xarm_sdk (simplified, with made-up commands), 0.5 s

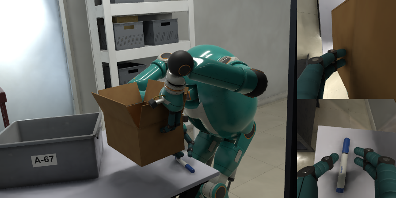R 406 282 793, 21 66 -72, 97 -3 26, 31, tips 0 -25 146, 12 23 147, -12 23 147. L 556 380 972, 0 -45 -89, 3 -89 45, 0, tips 0 9 145, 12 -8 146, -12 -8 146. Camera 1057 1126 1295, -50 -83 -25, -84 53 -8
right.set_servo_cartesian([405.5, 282.4, 792.7, 160.4, -40.2, 101.1])
right.set_gripper_position(206)
right.move_thumb(0.0, -24.7, 145.9)
right.move_index(11.5, 22.9, 146.9)
right.move_middle(-11.5, 23.1, 146.8)
left.set_servo_cartesian([556.4, 379.8, 972.4, 153.2, 0.9, 1.4])
left.set_gripper_position(0)
left.move_thumb(0.0, 9.1, 144.8)
left.move_index(11.5, -8.1, 146.2)
left.move_middle(-11.5, -7.9, 146.2)

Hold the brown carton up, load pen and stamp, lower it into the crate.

right.set_servo_cartesian([405.6, 282.4, 785.4, 160.3, -40.2, 101.1])
right.set_gripper_position(216)
right.move_thumb(0.0, -25.3, 146.0)
right.move_index(11.5, 23.3, 146.8)
right.move_middle(-11.5, 23.8, 146.7)
left.set_servo_cartesian([556.4, 379.8, 972.9, 152.9, 0.9, 1.4])
left.move_thumb(0.0, -6.2, 137.6)
left.move_index(11.5, 6.3, 139.4)
left.move_middle(-11.5, 6.5, 139.3)
